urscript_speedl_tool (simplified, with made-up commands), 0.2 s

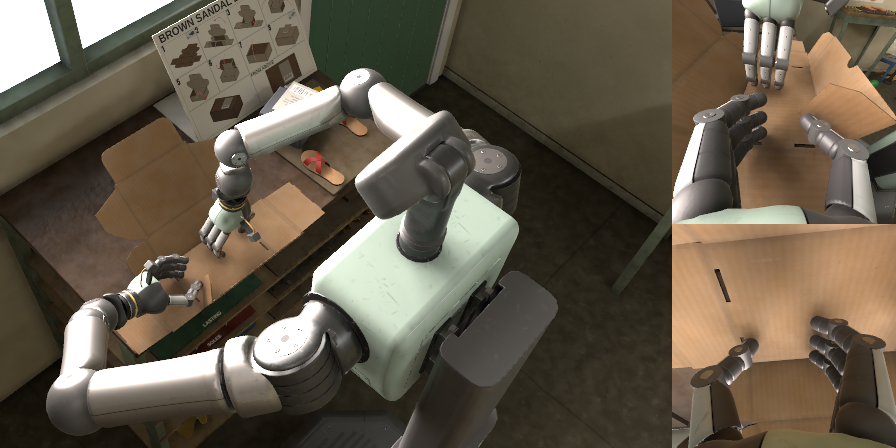R -124 1486 1006, -8 100 5, -71 -3 -71, 60, tips 0 -40 145, 23 38 146, 0 38 146, -23 38 146. L -202 1466 880, 66 36 66, 71 0 -71, 38, tips 0 28 145, 23 -28 147, 0 -28 147, -23 -28 147. Base. Camera 2348, 7 81 58, 100 -8 0

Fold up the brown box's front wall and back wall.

right: speedl(in_tool([-0.001, -0.002, 0.001, 0.00, 0.00, 0.00]), a=5)
right: rq_move(136)
right: set_thumb([0.000, 0.000, 0.000])
right: set_index([0.000, 0.001, 0.008])
right: set_middle([0.000, 0.000, 0.000])
right: set_ring([0.000, 0.000, 0.000])
left: speedl(in_tool([-0.041, -0.006, -0.116, 0.00, 0.00, 0.00]), a=5)
left: rq_move(178)
left: set_thumb([0.000, 0.000, 0.000])
left: set_index([0.000, 0.000, 0.000])
left: set_middle([0.000, 0.000, 0.000])
left: set_ring([0.000, 0.000, 0.000])
set_base([0.000, 0.000, 0.00])
